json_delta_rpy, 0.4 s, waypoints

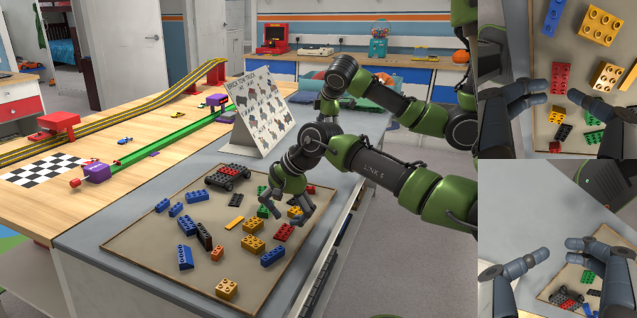R 453 -150 122, 0 0 -100, -77 64 0, 21, tips 0 -19 129, 12 18 130, -12 18 130. L 352 209 44, 0 0 -100, 98 22 0, 26, tips 0 22 129, 12 -21 131, -12 -21 131. Base. Camera -46 802 533, 62 -67 -41, -74 -67 -3

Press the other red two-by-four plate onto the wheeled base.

{"right": {"position": {"x": -0.2, "y": -0.3, "z": 0.4}, "rotation": {"roll": 0.2, "pitch": 0.1, "yaw": -0.8}, "thumb": {"thumb_x": 0.0, "thumb_y": -0.9, "thumb_z": 0.3}, "index": {"index_x": 0.0, "index_y": -0.2, "index_z": -0.1}, "middle": {"middle_x": 0.0, "middle_y": -0.2, "middle_z": -0.1}}, "left": {"position": {"x": -0.2, "y": 0.0, "z": -4.9}, "rotation": {"roll": -0.1, "pitch": -0.2, "yaw": 0.9}, "thumb": {"thumb_x": 0.0, "thumb_y": 0.1, "thumb_z": -0.1}, "index": {"index_x": 0.0, "index_y": -0.1, "index_z": -0.1}, "middle": {"middle_x": 0.0, "middle_y": -0.1, "middle_z": -0.1}}, "base": {"forward": 0.0, "left": 0.3, "turn_left": 0.0}}
